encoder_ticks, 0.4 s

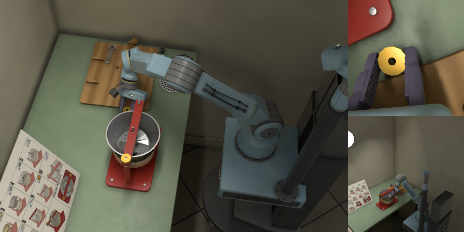R joints -16 46 -45 102 44 89 13, 582 -15 32, 12 56 -82, 98 -21 0, 30. Torso joints 400. Base. Camera 324 932 1473, 4 -55 -84, -99 -13 4
1863,2569,1533,3214,2546,3063,2200,30,400,0,0,2048

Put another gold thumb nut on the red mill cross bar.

1861,2556,1529,3210,2530,3070,2211,0,400,0,0,2048
